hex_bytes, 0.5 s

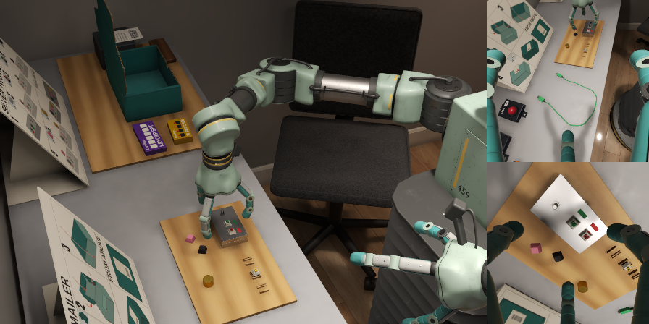R -47 960 1000, 1 100 0, 60 0 -80, 103, tips 0 -63 147, 49 28 147, -51 30 147. L 226 696 613, -60 56 57, 55 -24 80, 142, tips 0 82 147, 71 -41 147, -71 -41 147. Base. Camera 1040, 0 63 78, 100 0 0

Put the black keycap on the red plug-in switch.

70B83782980B7F79788988008AB80073A78F8008C078A7FF800800800800800800000800800800800800800800800800800800800
